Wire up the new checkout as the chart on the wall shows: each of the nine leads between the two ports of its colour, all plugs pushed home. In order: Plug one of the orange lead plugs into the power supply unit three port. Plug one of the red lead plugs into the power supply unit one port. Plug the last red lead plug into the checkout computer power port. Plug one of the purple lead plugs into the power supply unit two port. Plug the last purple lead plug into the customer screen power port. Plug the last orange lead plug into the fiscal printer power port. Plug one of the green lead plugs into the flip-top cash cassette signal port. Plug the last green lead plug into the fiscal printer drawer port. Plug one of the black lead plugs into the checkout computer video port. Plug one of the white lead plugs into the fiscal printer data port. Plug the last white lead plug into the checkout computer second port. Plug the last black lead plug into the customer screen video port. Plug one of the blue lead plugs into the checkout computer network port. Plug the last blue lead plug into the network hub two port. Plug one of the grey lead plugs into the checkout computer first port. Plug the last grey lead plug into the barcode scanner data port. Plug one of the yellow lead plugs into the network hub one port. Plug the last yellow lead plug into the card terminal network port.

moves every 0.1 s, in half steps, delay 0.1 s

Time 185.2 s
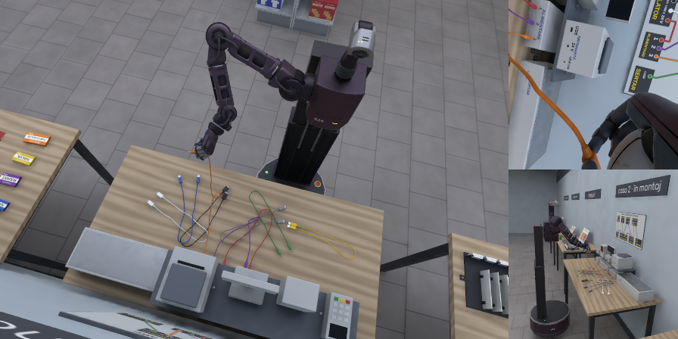C564 R456763390417553485518500402003t513527591i516546593m506538553r491536547l482535543e480688464

hold
Rt505522484i507475475
hold
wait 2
R529500485500486500500
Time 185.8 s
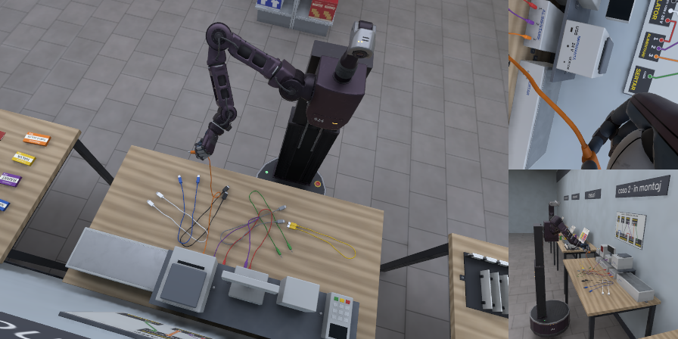C564 R456763390417553485518500402003t513527591i516546593m506538553r491536547l482535543e480688464

R558502473500470500500
R578502464500454500500
R582502462501446502500
R578502464501440502500e499508507
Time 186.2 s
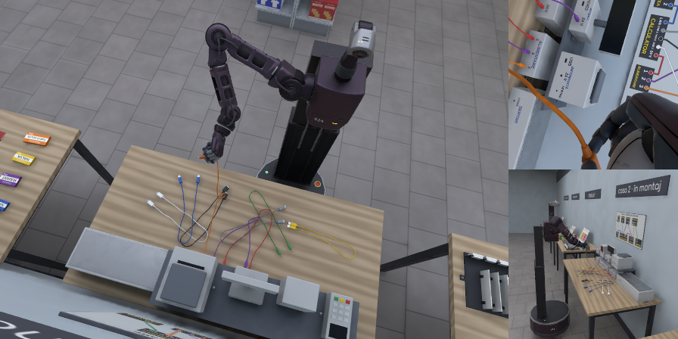C564 R469763383424553463544500410003t513527591i516546593m506538553r491536547l482535543e480690465

R574504466500438500500
R573504466499438498500
R573502466499438498500
R572502465500442500500
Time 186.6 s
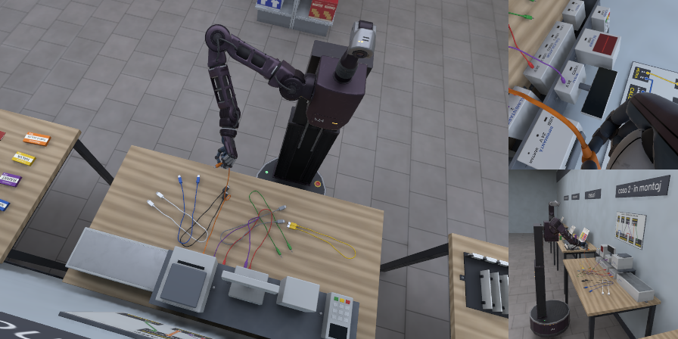C564 R484764376446553435577499436003t513527591i515546593m506538553r491536547l482535543e479695468

R570502465502446499500
R566502465503456501500
R560502468501466502500e483570492
R548502475500478500500e488552488
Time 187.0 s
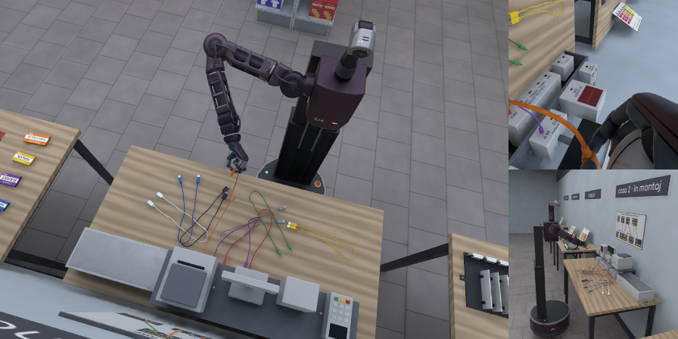C564 R497764370468553422593501462003t513527591i515546593m506538553r491536547l482535543e476708469

Re494532492
hold
hold
R506500498
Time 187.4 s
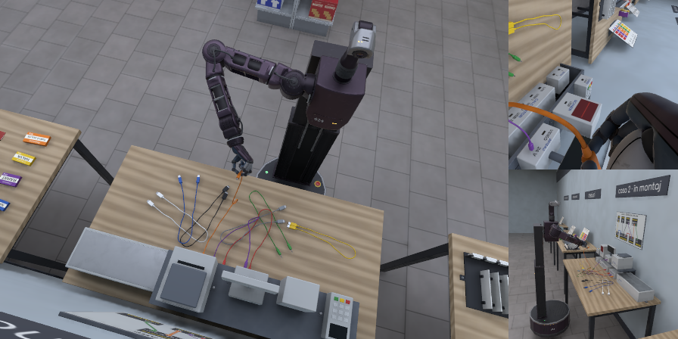C564 R500764368472553420594500467003t513527591i515546593m506538553r491536547l482535543e475712468

hold
hold
hold
hold
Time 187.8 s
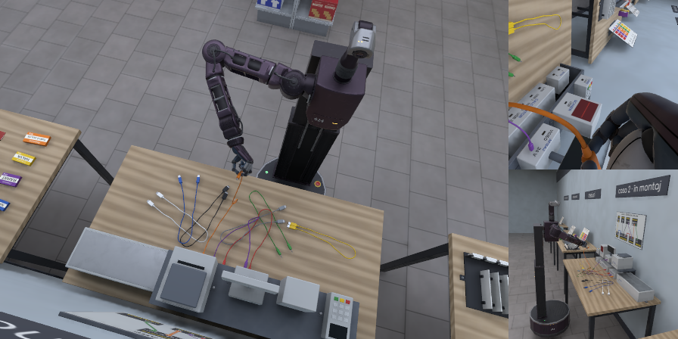C564 R500764368472553420594500467003t513527591i515546593m506538553r491536547l482535543e475712468

hold
hold
hold
B505497500
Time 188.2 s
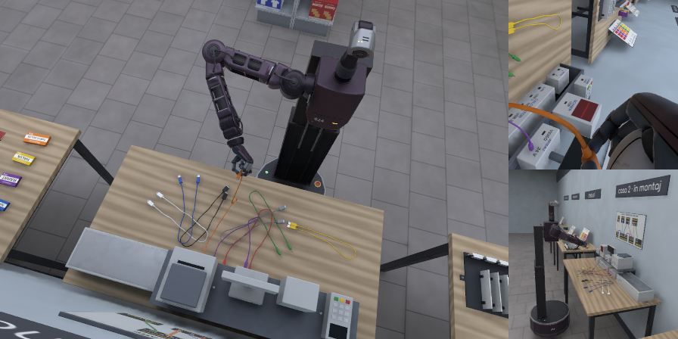C564 R500764368472553420594500467003t513527591i515546593m506538553r491536547l482535543e475712468

B517492500
B531485500
B542479500
B548475500
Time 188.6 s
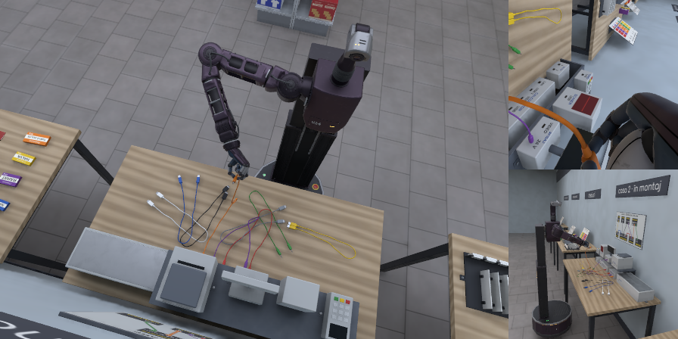C564 R492764358471553420594500466003t513527591i515546593m506538553r491536547l482535543e467712457

B548476500
B541479500
B529485500
B515492500
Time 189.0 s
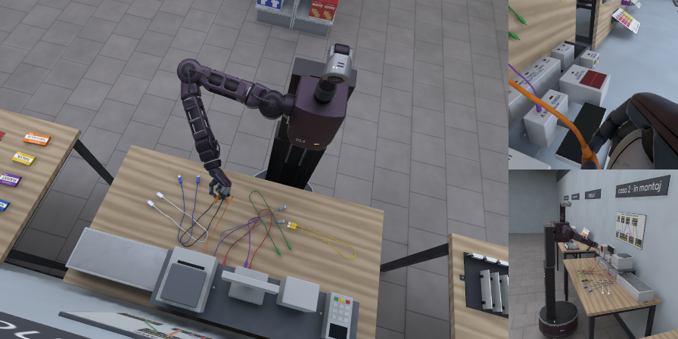C564 R477765341472553420594500467003t513527591i515546593m506538553r491536547l482535543e454712443

hold
hold
hold
hold
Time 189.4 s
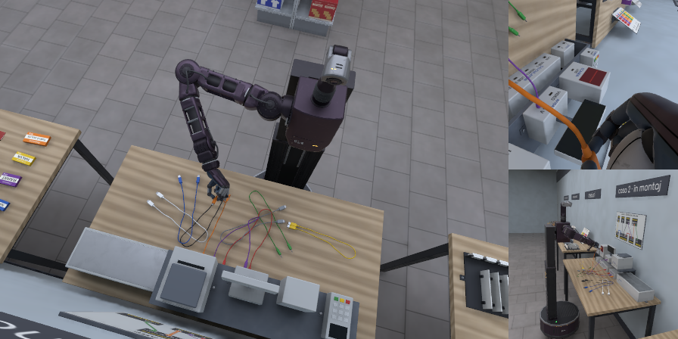C564 R479764343472553420594500467003t513527591i515546593m506538553r491536547l482535543e454712442

R501502493
Rt506522485
hold
hold
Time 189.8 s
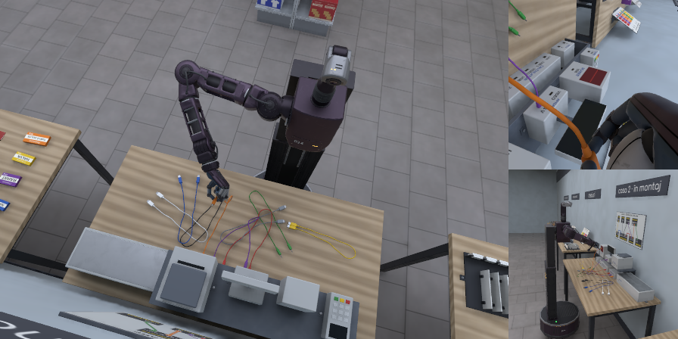C564 R478764342472553420594500467003t514526591i515546593m506538553r491536547l482535543e454712442

hold
hold
R496528480504498498500
R488556462507498497500
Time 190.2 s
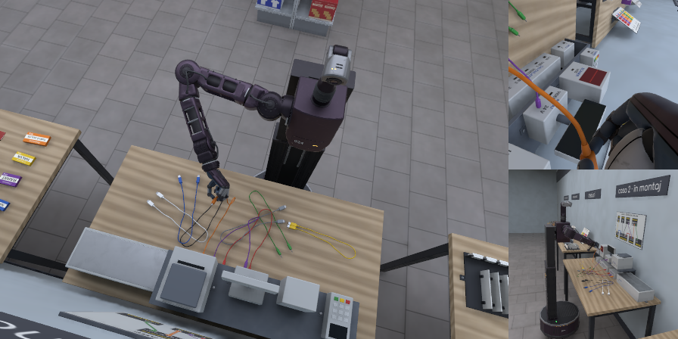C564 R478766341472554420594500467003t516526591i515545593m506538553r491536547l482535543e453713441

R480576450512496497500
R477582447514494496500
R476584445515492495500
R475586443515492495500
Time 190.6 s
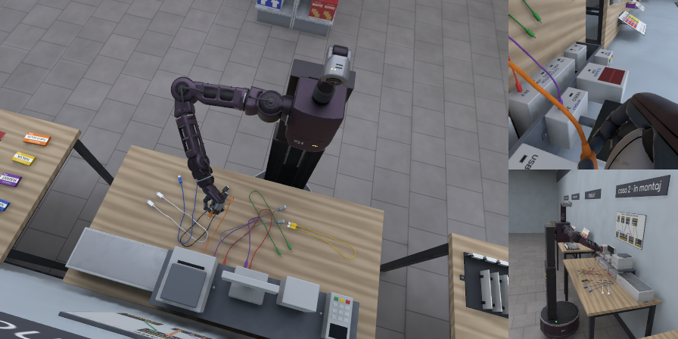C564 R473782331477561425596500470003t516526591i516545592m506538553r491536547l482535543e449722426

R474588439515494495500e495532402
R471586434514494496500
R469570433510496498500
R475552441
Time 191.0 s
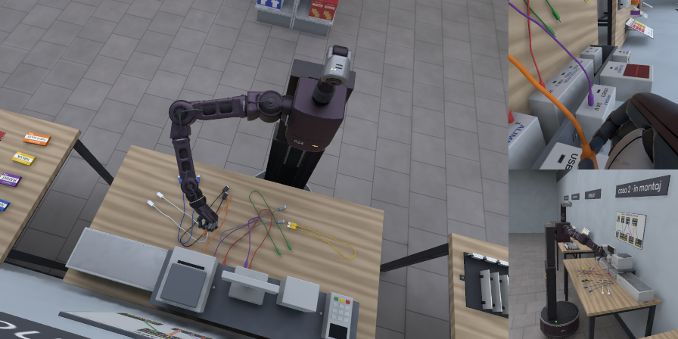C564 R467799318482569430597500475002t516527591i516545592m506538553r491536547l482535543e450729407

R482528458t501522485i506477477
R493510479
hold
R501498502
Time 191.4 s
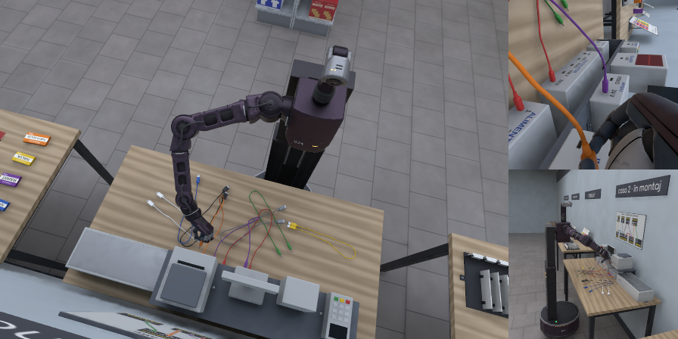C564 R465803312482569430597500475002t516527591i516545592m506538553r491536547l482535543e451732401

hold
hold
hold
R501514497503500501500
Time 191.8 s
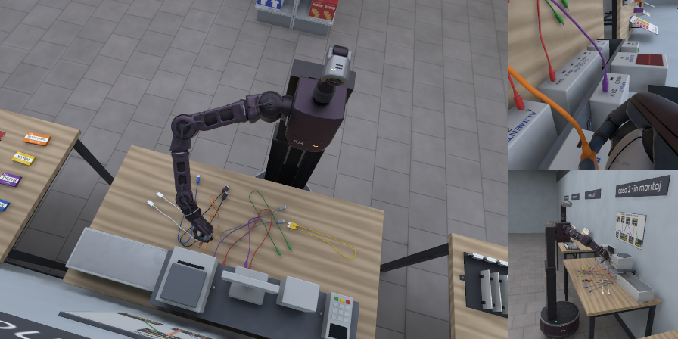C564 R465803313482569430597500475002t516527591i516545592m506538553r491536547l482535543e451732401

R499530494504500500500
R500542489508500499500
R500542485508500499500
R498530481
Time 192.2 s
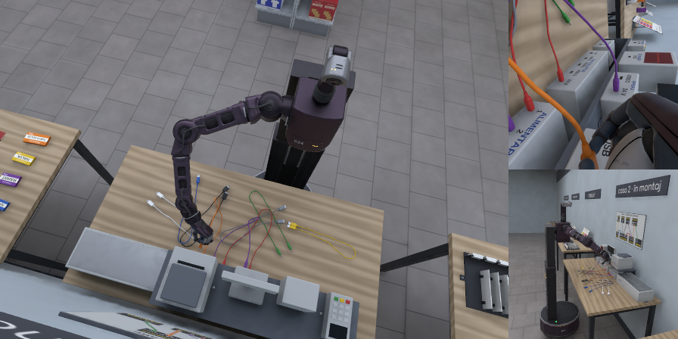C564 R464811311483572433597500475003t516527591i516545592m506538553r491536547l482535543e453736396

R498516479
R498504486
R500500489
R499498492
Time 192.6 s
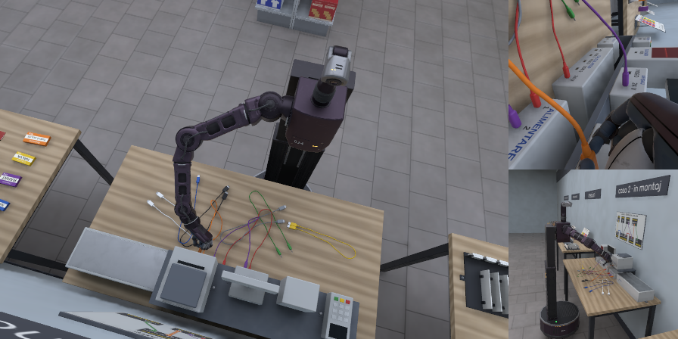C564 R463813307483573434597500475003t516526591i516545592m506538553r491536547l482535543e455739392

R500498491
R499498492
R494496492
R494496492
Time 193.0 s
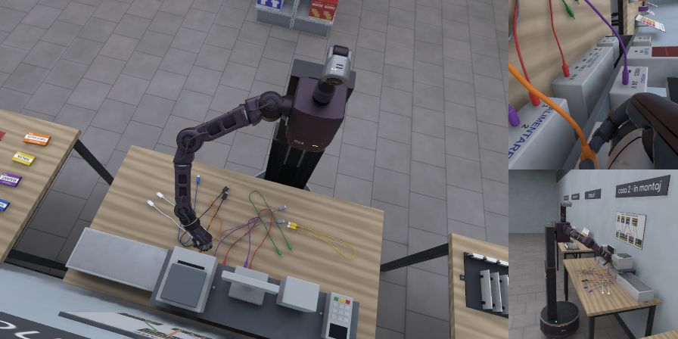C564 R463813306483573434597500475003t516526591i516546592m506538553r491536547l482535543e455739391

R493498490
R493498490
hold
hold
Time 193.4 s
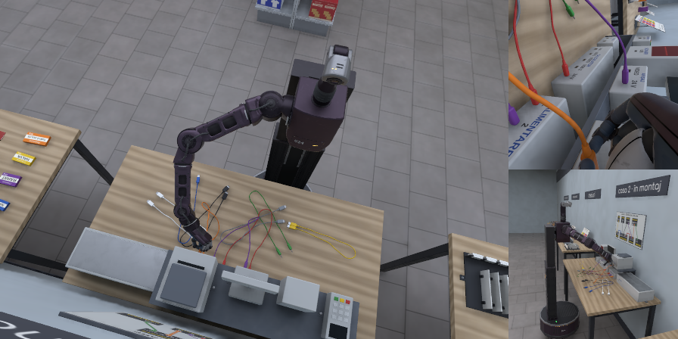C564 R463813306483573434597500475003t516526591i516546592m506538553r491536547l482535543e455739390

hold
R493498490
R492496486
R490496482
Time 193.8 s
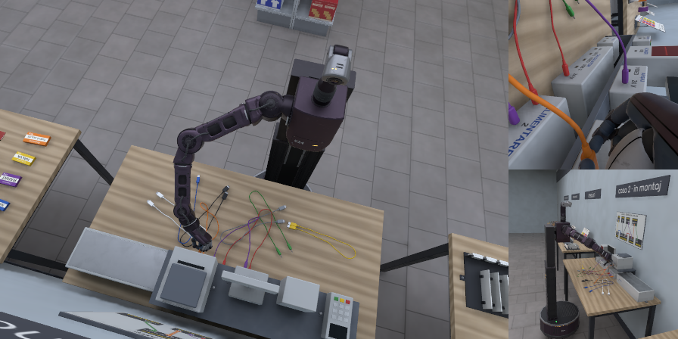C564 R463813306483573434597500476003t515527591i516546592m506538553r491536547l482535543e456739390

R491496480
R491498480
R490498478
R492500482
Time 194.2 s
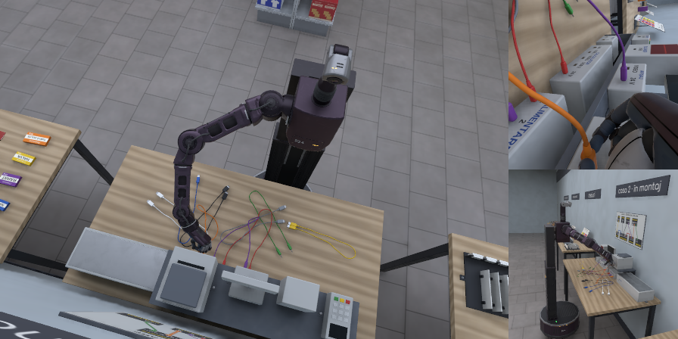C564 R462812304483573434597500476003t516527591i516547592m506538553r491536547l482535543e456739388

Rt502523484i505476480
hold
hold
R496498495t500513493i502486491
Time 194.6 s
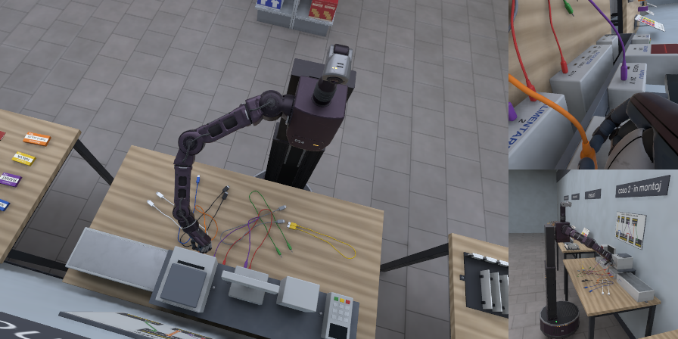C564 R462812304483573434597500476003t517527591i516547592m506538553r491536547l482535543e456739388

R502498504t499500500i500499500
R502498506t500498500i500502500
Rt500495500i500504500
Rt499490499i499512499m500499502r500500501l500500501
